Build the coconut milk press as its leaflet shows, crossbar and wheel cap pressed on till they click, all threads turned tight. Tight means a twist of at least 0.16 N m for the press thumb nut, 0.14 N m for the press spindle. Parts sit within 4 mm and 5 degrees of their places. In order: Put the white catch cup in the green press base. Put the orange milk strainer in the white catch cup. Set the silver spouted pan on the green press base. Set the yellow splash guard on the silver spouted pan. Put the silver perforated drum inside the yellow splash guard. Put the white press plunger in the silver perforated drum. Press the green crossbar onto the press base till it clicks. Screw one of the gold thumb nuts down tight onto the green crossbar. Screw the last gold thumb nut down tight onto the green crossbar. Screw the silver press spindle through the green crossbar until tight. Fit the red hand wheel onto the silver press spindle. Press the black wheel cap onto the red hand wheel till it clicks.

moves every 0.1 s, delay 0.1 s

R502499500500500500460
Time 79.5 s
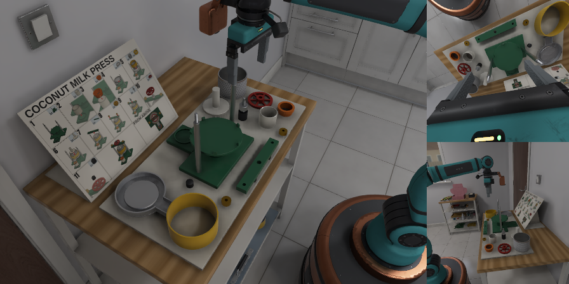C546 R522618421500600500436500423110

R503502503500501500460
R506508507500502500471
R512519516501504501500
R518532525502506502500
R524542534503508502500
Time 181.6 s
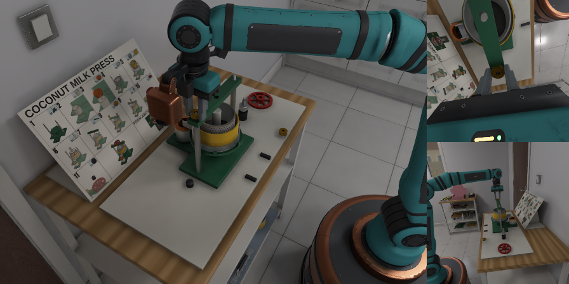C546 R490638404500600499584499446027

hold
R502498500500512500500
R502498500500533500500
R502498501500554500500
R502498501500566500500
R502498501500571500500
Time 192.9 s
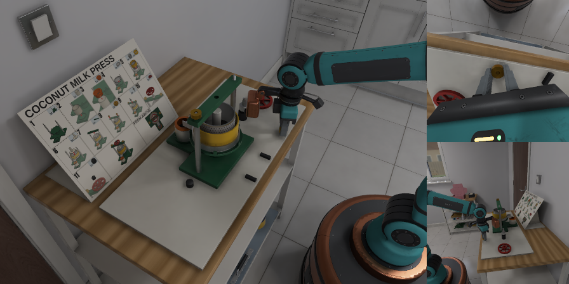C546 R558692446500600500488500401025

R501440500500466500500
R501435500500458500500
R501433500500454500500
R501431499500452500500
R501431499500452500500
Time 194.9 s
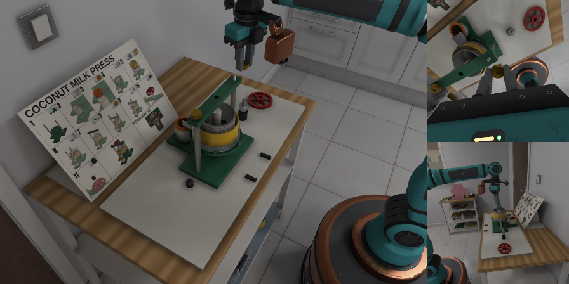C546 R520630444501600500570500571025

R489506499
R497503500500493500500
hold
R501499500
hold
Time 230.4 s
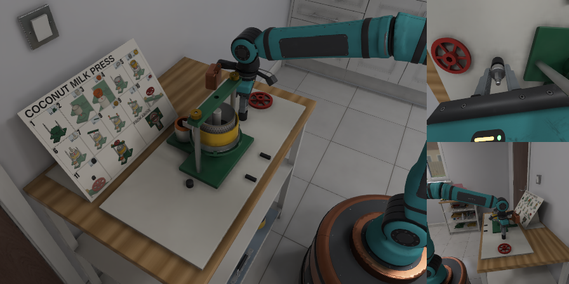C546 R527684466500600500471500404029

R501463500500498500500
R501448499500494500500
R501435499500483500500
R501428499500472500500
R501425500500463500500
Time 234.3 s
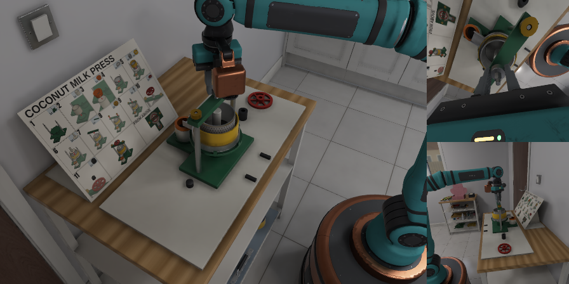C546 R503635424500600500597500523029

R503500501500545500500
R503500501500564500500
R503500500500572500500
R502500500500574500500
R502500500500575500500
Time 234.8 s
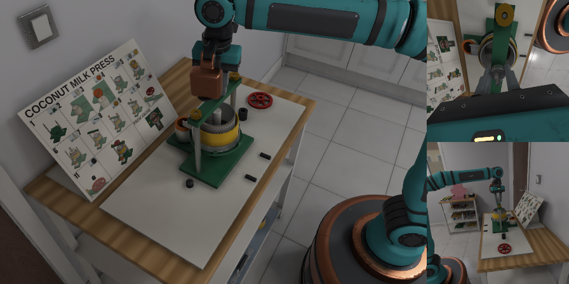C546 R503636424500600500594500467029

R502500500500575500500
R502500500500575500500
R501500501500575500500
R501500501500575500500
R501500501500575500500
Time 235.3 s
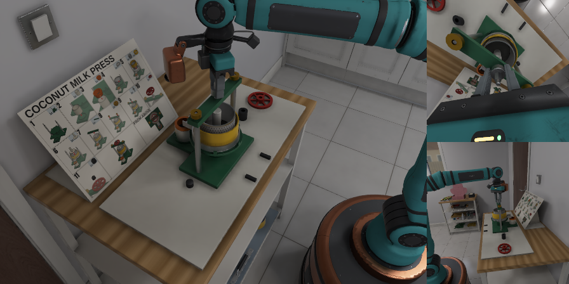C546 R503636424500600500522500402029

R501500501500575500500
R501500501500575500500
R501500501500575500500
R501500502500575500500
R501500502500575500500
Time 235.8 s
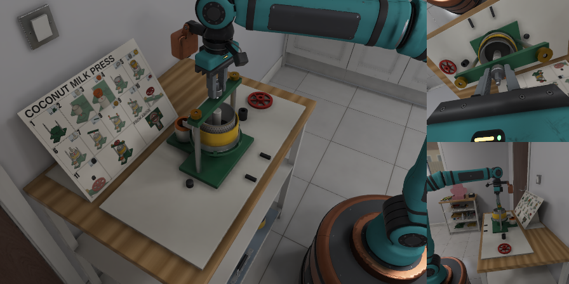C546 R503636424500600500428500431029

R501500502500576500500
R501500502500576500500
R501500503500576500500
R502500503500575500500
R502500503500575500500
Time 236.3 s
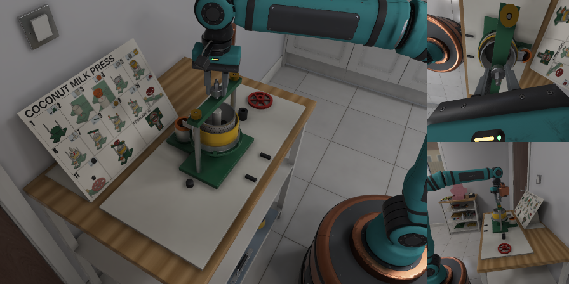C546 R503636424500600500403500526029

R502500503500575500500
R502500503500575500500
R503500503500571500500
R503500502500552500500
R503500502500530500500
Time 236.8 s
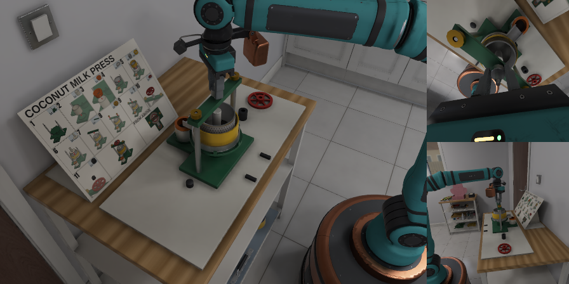C546 R503636424500600500471500596029

hold
R503500502500504500500
hold
hold
hold
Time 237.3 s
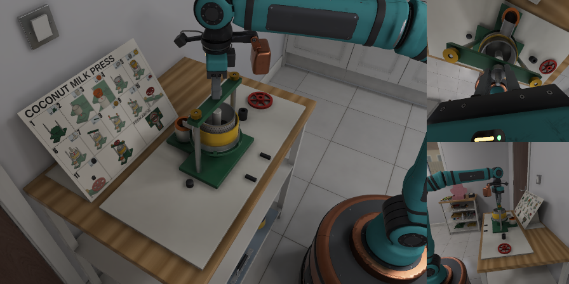C546 R503636424500600500497500600029

R503501502500477500511
R503500502500454500500
R503500501500434500500
R502498499500427500500
R501498499500425500500
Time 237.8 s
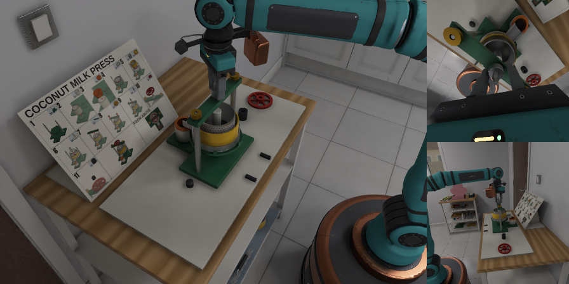C546 R503636425500600500452500588040

R502498499500425500500
R502498500500425500500
R502498500500425501500
R502498500500424501500
R502498500500424501500
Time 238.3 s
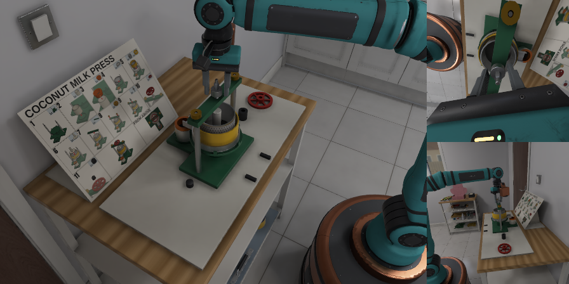C546 R503636424500600500400500504040

R502498500500425500500
R501498500500425500500
R501498500500425500500
R501499500500425501500
R502499500500425501500
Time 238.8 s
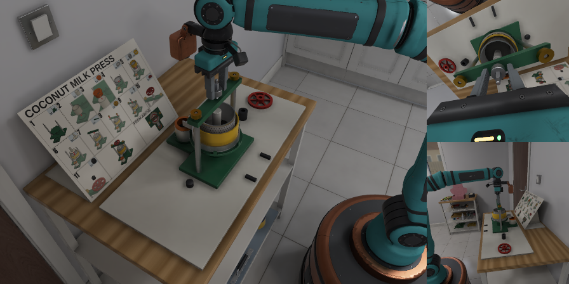C546 R503636424501600500446501416040

R502499500500425500500
R502498500500424500500
R501498500500424500500
R501498500499424500500
R502499500499425500500
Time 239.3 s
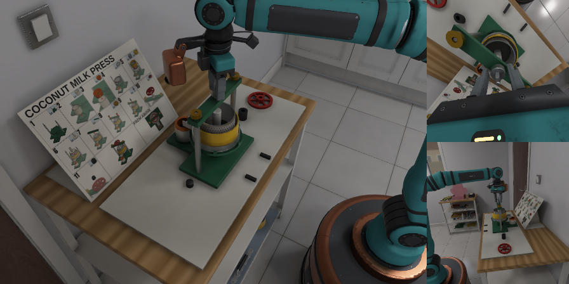C546 R503636424500600501545500411040

R502499500500425500500
R502499500500425500500
R501498500500425500500
R501498501500425500500
R501499501500425500500
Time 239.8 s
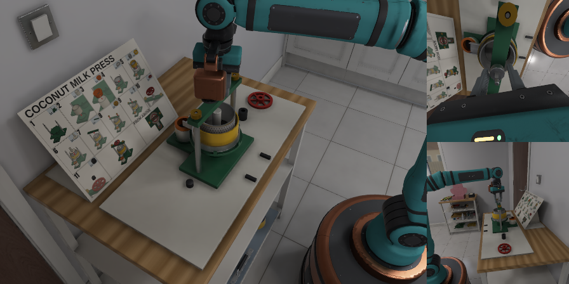C546 R503636424500600500600500493040

R502499500500424500500
R502499500500424500500
R501498500500428500500
R501498500500448500500
hold
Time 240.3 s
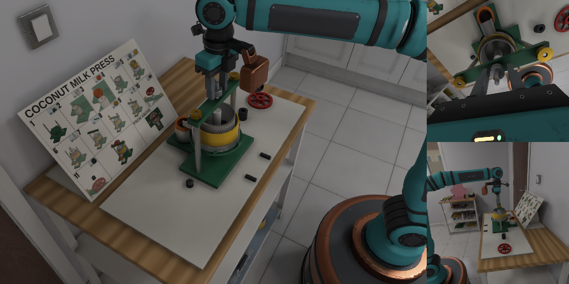C546 R503636424500600500558501582040

R502499500501489500500
hold
hold
R501499500500500500500
hold
R501498500500513500460
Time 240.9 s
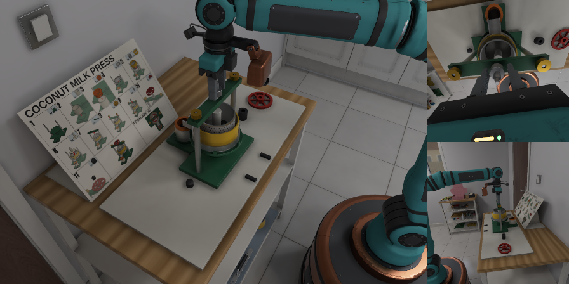C546 R503636424500600500543500590040

R502498500500535500500
R502498499500556500500
R502499499500569500500
R502499499500574500500
R502499499500576500500
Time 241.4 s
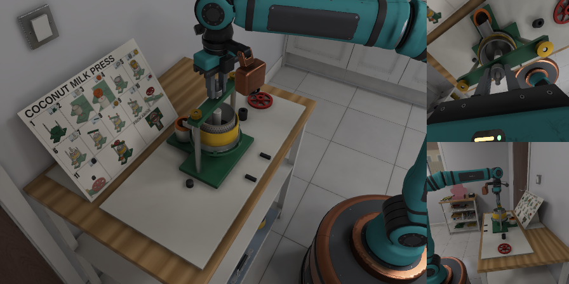C546 R503636424500600500579500561029

R501499499500576500500
R501499499500576500500
R501499499500576500500
R501499499500576500500
R500499499500576500500
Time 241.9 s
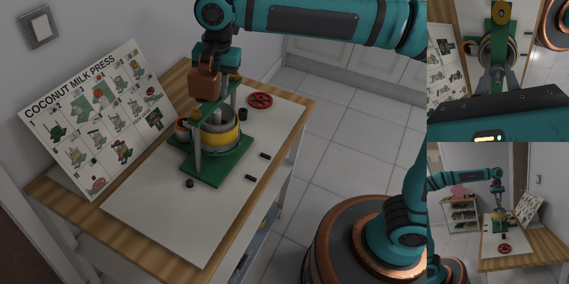C546 R503636424500600500593500463029

R500499499500576500500
R500499499500576500500
R500499500500576500500
R500499500500576500500
R499499500500576500500
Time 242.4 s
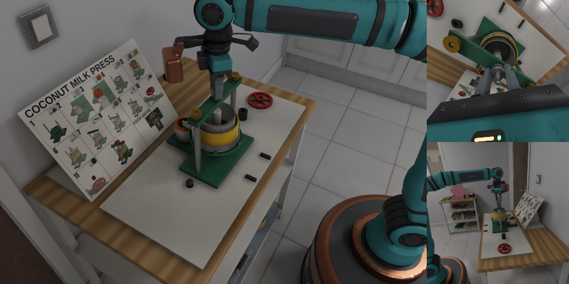C546 R503637424500600500514500401029

R499499500500576500500
R499499500500576500500
R500499501500576500500
R500499501500576500500
R500499501500576500500
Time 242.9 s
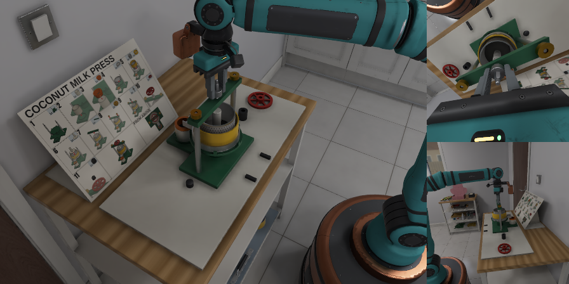C546 R503637424500600500422500438029

R500499501500576500500
R500499501500576500500
R501499501500576500500
R501499501500576500500
R501499501500576500500
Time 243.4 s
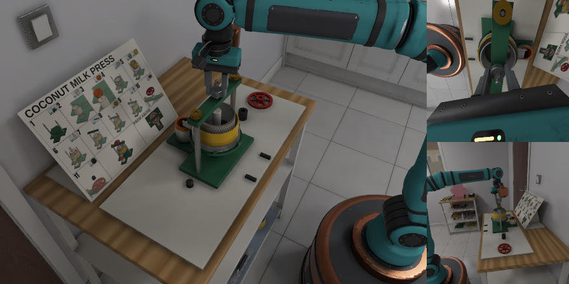C546 R503637424500600500407500536029

R501499501500576500500
R501499501500576500500
R502499501500563500500
R502498501500541500500
hold
